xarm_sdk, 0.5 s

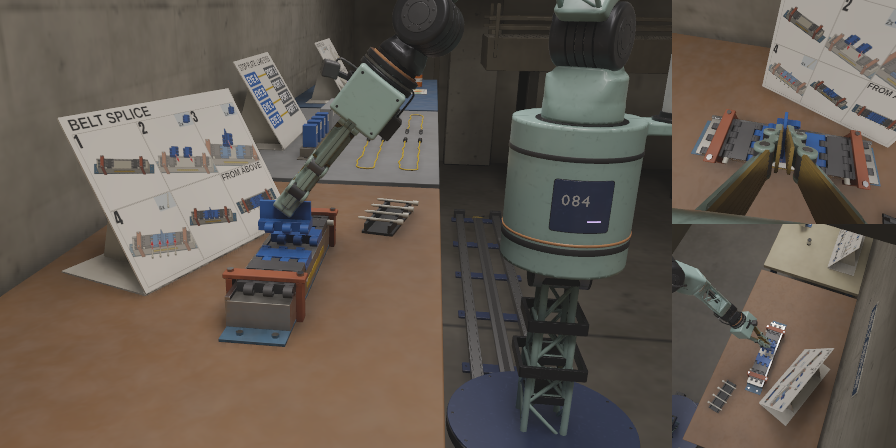R 566 -545 138, 4 -60 -80, -100 -4 -2, 5. Base. Camera 1524 -334 433, -94 -14 -32, -14 99 0
arm.set_servo_cartesian([566.0, -545.2, 138.0, -178.7, -37.1, -88.5])
arm.set_gripper_position(22)
base.move(0.0, 0.0, 0.0)

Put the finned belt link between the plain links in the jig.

arm.set_servo_cartesian([550.0, -542.2, 117.0, -180.0, -36.8, -89.9])
arm.set_gripper_position(0)
